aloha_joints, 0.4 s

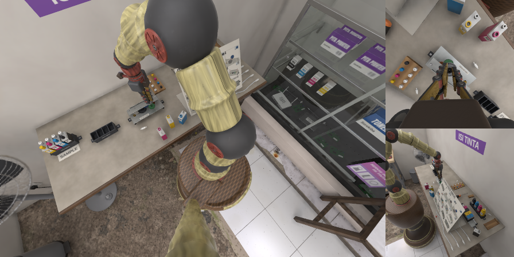R joints 2 0 30 102 -1 49 145, 508 -27 990, -1 0 -100, -55 84 1, 10. Torso joints 183. Base. Camera 8 130 1653, 27 -28 -92, -73 -69 -1
[0.030, -0.003, 0.527, 1.779, -0.010, 0.847, 2.537, 0.08, 0.183, 0.000, 0.000, 0.000]

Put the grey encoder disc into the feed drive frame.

[0.033, 0.016, 0.545, 1.778, -0.016, 0.806, 2.544, 0.00, 0.183, 0.000, 0.000, 0.000]
